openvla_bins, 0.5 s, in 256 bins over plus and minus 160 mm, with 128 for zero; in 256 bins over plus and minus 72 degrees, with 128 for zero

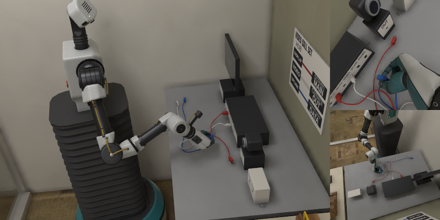R 215 128 1759, 47 -6 88, 57 78 -25, 3, tips 15 34 124, 16 59 125, 6 44 68, -10 41 60, -21 40 54. Base. Camera 1192, -10 -82 -57

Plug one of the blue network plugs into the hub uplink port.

143 115 142 170 128 151 0 128 128 128 128 128 128 128 128 128 128 128 128 128 128 128 128 128 128
